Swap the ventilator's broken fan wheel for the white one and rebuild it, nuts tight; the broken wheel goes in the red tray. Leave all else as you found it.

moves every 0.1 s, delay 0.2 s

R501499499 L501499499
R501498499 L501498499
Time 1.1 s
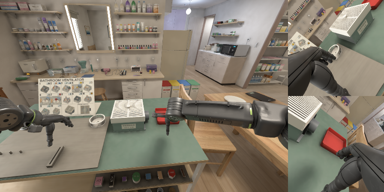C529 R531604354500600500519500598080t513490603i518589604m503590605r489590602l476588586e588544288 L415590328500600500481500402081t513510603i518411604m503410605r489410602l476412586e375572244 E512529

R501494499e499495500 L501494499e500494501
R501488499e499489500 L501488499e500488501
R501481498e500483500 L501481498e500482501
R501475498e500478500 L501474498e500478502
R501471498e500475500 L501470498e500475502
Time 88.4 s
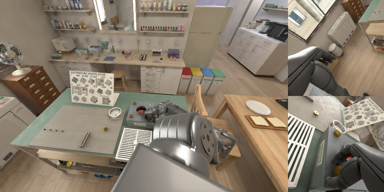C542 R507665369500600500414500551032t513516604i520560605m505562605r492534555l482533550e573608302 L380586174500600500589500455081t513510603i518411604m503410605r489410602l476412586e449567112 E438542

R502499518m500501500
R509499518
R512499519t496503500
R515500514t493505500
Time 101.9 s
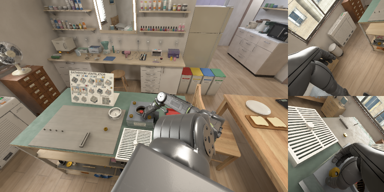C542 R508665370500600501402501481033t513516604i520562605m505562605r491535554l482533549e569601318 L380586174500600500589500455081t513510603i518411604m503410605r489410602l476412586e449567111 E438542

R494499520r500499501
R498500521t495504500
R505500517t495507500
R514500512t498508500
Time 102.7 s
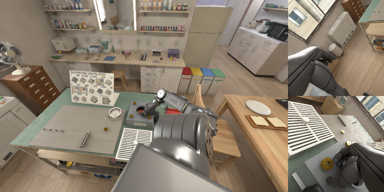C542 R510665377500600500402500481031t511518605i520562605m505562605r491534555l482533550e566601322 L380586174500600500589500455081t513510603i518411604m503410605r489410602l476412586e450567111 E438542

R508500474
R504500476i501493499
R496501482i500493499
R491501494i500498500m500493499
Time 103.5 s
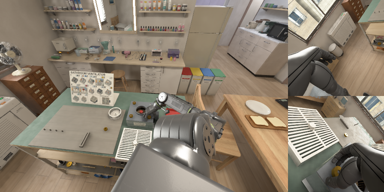C542 R510665370500600500402500481032t512517605i520561605m505561605r491534555l482533550e570601317 L380586174500600500589500455081t513510603i518411604m503410605r489410602l476412586e449567111 E438542

R501499500501559500500m500501500
R501498499501553501500
R500497500502535502500
hold
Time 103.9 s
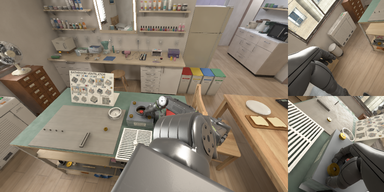C542 R510665372502600499405502531033t512517605i520562605m505562605r491534555l482533550e572603311 L380586174500600500589500455081t513510603i518411604m503410605r489410602l476412586e449567111 E438542

hold
hold
hold
R501500499t500503500i500498500m500497500
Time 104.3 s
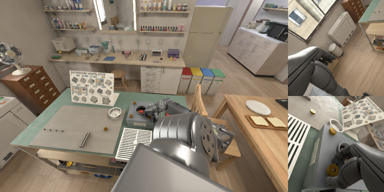C542 R510664373500600500414500551033t512517605i520562605m505562605r491534555l482533550e574606305 L380586174500600500589500455081t513510603i518411604m503410605r489410602l476412586e449567111 E438542

R501500498499499500500t500506500i500496500m500495500
R501501499499498500500i500496500
Rt500505500i500496500m500495500
R501500500500498500500t500505500i500496500m500495500
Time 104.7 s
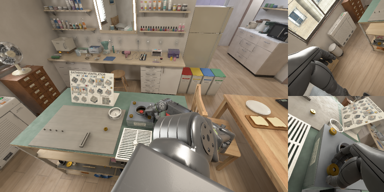C542 R510665372500600500414500551025t512521605i520559605m505558605r491534555l482533550e574606305 L380586174500600500589500455081t513510603i518411604m503410605r489410602l476412586e449567111 E438542

R500500500500497500500t500500499i500496500m500501500
R500500500500492500500t501505499i500499500m500498499
R500500500500486500500t502517495i499494498m500492497r500500498l501500498
R501500500500473500500t503527490i498489496m499487495
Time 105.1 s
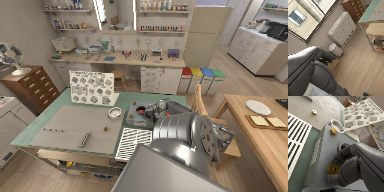C542 R510665373500600500412500547023t512521605i520556605m505557605r491534555l482533550e574605306 L380586174500600500589500455081t513510603i518411604m503410605r489410602l476412586e449567111 E438542

R501500500500461500500t502521493i498491497m499490496r500500497
R500500500500453500500t502522492i499489497m500489496l501500498
R500499500500452501500t503524491i499487496m500488495r500500498
R500498500500464501500t503527489i498486496m500487495r500500498l500500498
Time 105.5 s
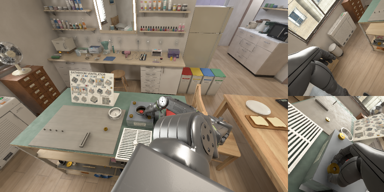C542 R510665372501600500402501519019t512524604i519557605m504556605r491534553l482533548e573602311 L380586174500600500589500455081t513510603i518411604m503410605r489410602l476412586e449567111 E438542

R500497500t504528488m500486494r500500498l500500498
R500496500r500500498
R500496499r500500498l500500498
R500496499
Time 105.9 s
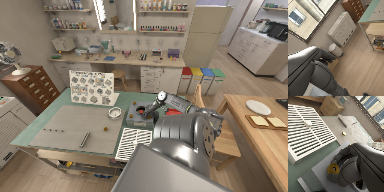C542 R510664372500600500402500481019t512524604i519556605m506555605r492534550l482533546e569600319 L380586174500600500589500455081t513510603i518411604m503410605r489410602l476412586e449567111 E438542

hold
Ri499486495r500501499l500501499
hold
hold
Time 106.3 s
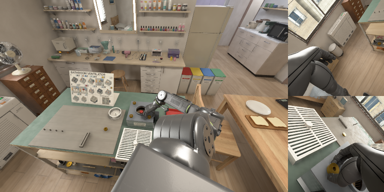C542 R510664372500600500402500480019t512524604i519556605m506555605r492534549l482533544e569600320 L380586174500600500589500455081t513510603i518411604m503410605r489410602l476412586e449567111 E438542

R501493499
R501485499r500501499l500501499
R500479499
R498477498
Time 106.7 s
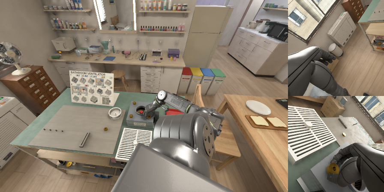C542 R510663372500600500402500481018t512524604i521556605m506555605r492534548l482534544e569599319 L380586174500600500589500455081t513510603i518411604m503410605r489410602l476412586e449567111 E438542

R489478494500503500500
R477481488500506500500
R462490481500510500500
R449499475499513500500
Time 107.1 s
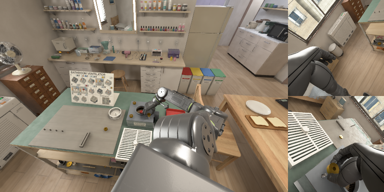C542 R507655371500600500401500483018t512524604i521556605m506555605r492535547l481535543e572597319 L380586174500600500589500455081t513510603i518411604m503410605r489410602l476412586e449567111 E438542

R441506471499515501500
R437509469500516501500
R437512468500516501500
R438516469500516501500e471530497
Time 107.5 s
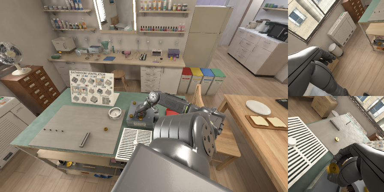C542 R492656364501600500400501496018t512524604i521556605m506555605r492535547l481535543e570598320 L380586174500600500589500455081t513510603i518411604m503410605r489410602l476412586e449567111 E438542

R439520469500516501500
R439524470501516501500
R439527470501517501500
R440528470501517501500
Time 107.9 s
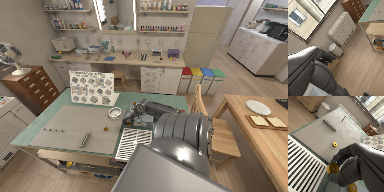C542 R470663352501600499401502517018t512524604i521556605m506555605r492535547l481535543e558610318 L380586174500600500589500455081t513510603i518411604m503410605r489410602l476412586e449567111 E438542

R441529471501516501500
R443530472501516501500
R452532476500514501500
R463533480500513501500
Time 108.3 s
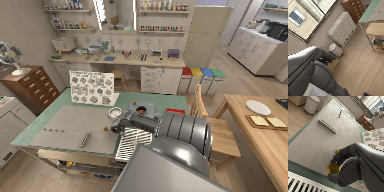C542 R451672343501600500406501535018t512524604i521556605m506555605r492535547l481535543e542624309 L380586174500600500589500455081t513510603i518411604m503410605r489410602l476412586e450567111 E438542

R478530488
R490526493501505500500
R498520498
R500515499
